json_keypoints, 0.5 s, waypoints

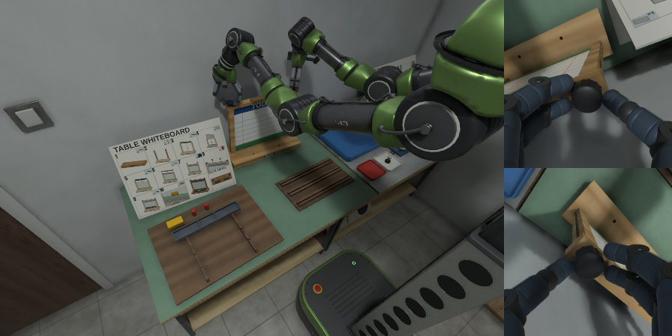R 740 -29 315, -7 6 -100, -71 70 9, 27, tips 0 -22 145, 12 22 146, -12 22 146. L 766 281 314, -5 -8 -100, 54 84 -10, 26, tips 0 22 145, 12 -21 146, -12 -22 147. Base. Camera -37 666 874, 58 -36 -73, -52 -86 1
{"right": {"points": [748.4, -36.4, 434.1, 757.0, -45.3, 312.4, 723.5, -12.3, 316.8], "thumb": [0.0, -22.4, 145.4], "index": [11.5, 22.2, 146.2], "middle": [-11.5, 21.6, 146.2]}, "left": {"points": [771.8, 291.1, 433.2, 778.1, 300.2, 311.5, 753.3, 261.7, 316.0], "thumb": [0.0, 21.7, 145.0], "index": [11.5, -21.1, 146.4], "middle": [-11.5, -21.7, 146.6]}, "base": [0.0, 0.0, 0.000]}

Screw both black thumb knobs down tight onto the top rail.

{"right": {"points": [751.6, -27.3, 434.2, 766.1, -27.0, 312.5, 716.5, -27.1, 316.8], "thumb": [0.0, -23.4, 145.4], "index": [11.5, 22.1, 146.5], "middle": [-11.5, 22.2, 146.1]}, "left": {"points": [762.1, 291.9, 433.4, 759.0, 306.0, 311.7, 769.0, 258.0, 315.9], "thumb": [0.0, 23.8, 145.0], "index": [11.5, -22.0, 146.4], "middle": [-11.5, -22.1, 146.6]}, "base": [-0.1, -0.1, 0.000]}
